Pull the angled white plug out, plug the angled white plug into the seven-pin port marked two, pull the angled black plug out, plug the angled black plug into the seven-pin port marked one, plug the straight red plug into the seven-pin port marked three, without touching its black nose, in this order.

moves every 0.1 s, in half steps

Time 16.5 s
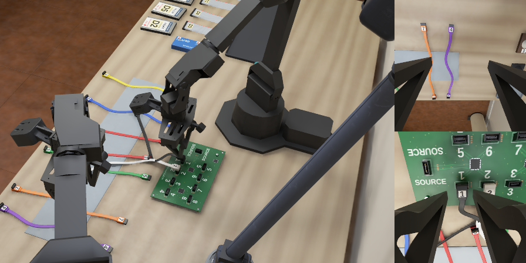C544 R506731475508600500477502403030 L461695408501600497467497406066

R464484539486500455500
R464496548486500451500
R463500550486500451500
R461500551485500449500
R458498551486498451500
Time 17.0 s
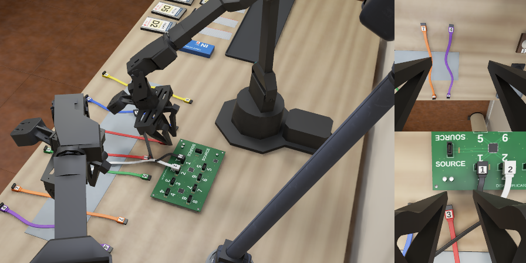C544 R500732485542590494480503402030 L461695408501600497467497406066

R459496548485498454500
R461494542488498459500
R466494535490498467500
R476494524494498479500
hold
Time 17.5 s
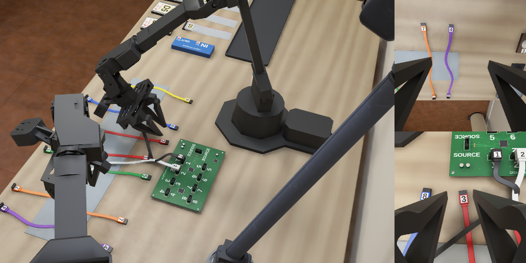C544 R495732492564576490482502402030 L461695408501600497467497406066

hold
hold
R491504496497496504497
R491514491497490504497
R491526487497486504500
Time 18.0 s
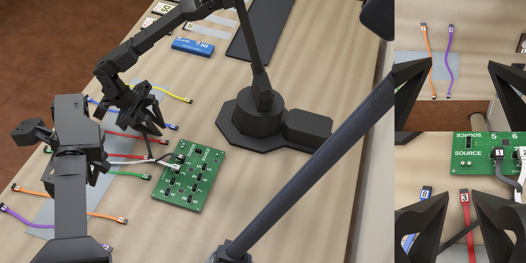C544 R495734492565575490484501401027 L461695408501600497467497406066

R493530486497486504500
R492528488497488504500
R492522493
R494516496
R494510496
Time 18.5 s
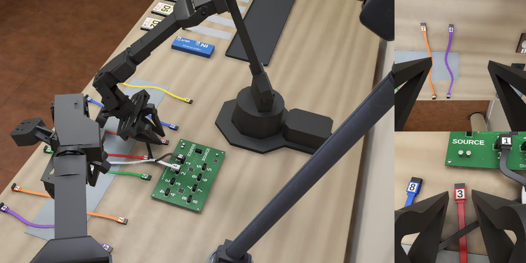C544 R494739491565575493489501401027 L461695408501600497467497406066

hold
R496500497
hold
hold
R496496497499498503473
L499470498
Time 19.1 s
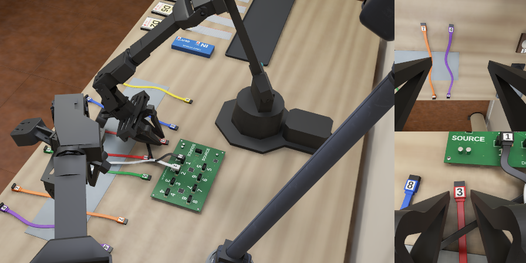C544 R494740491565576493489501401020 L461695408501600497467497406066

hold
hold
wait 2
R498482496500500504500
R499460494502500508500
R500438487506504520500
